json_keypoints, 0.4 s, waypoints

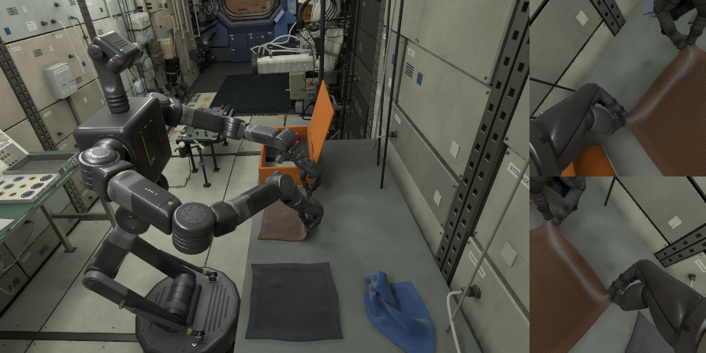R 593 -111 64, 0 0 -100, 96 29 0, 0, tips 16 37 125, 25 51 126, 8 49 126, -10 43 56, -22 42 51. L 609 92 65, 0 1 -100, -92 40 0, 0, tips 15 -36 125, 25 -48 125, 8 -48 126, -10 -43 56, -22 -42 51. Base. Camera 531 -920 797, -8 83 -55, 100 5 -7
{"right": {"points": [593.4, -111.3, 184.1, 583.5, -114.2, 64.2, 602.7, -108.5, 64.1], "thumb": [16.4, 37.3, 125.2], "index": [24.8, 51.3, 126.0], "middle": [8.0, 48.8, 126.1], "ring": [-9.7, 42.7, 56.0], "little": [-22.0, 41.7, 51.2]}, "left": {"points": [609.1, 90.7, 184.7, 599.9, 95.5, 64.8, 618.2, 87.5, 64.7], "thumb": [15.1, -35.9, 125.0], "index": [25.1, -48.3, 125.1], "middle": [7.5, -48.5, 125.8], "ring": [-10.2, -43.3, 55.9], "little": [-21.9, -41.9, 50.9]}, "base": [0.0, 0.0, 0.000]}

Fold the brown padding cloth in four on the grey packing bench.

{"right": {"points": [573.5, -109.6, 202.4, 563.8, -112.5, 82.4, 583.0, -106.8, 82.4], "thumb": [17.4, 62.0, 115.4], "index": [20.5, 38.9, 120.8], "middle": [4.7, 37.1, 119.5], "ring": [-9.8, 42.4, 55.9], "little": [-21.7, 41.7, 51.2]}, "left": {"points": [589.4, 92.8, 201.7, 580.3, 97.5, 81.8, 598.6, 89.6, 81.7], "thumb": [17.3, -60.9, 115.1], "index": [20.2, -37.3, 120.0], "middle": [4.6, -36.9, 119.0], "ring": [-10.2, -43.7, 55.3], "little": [-21.5, -41.7, 51.4]}, "base": [-0.1, 0.1, 0.000]}
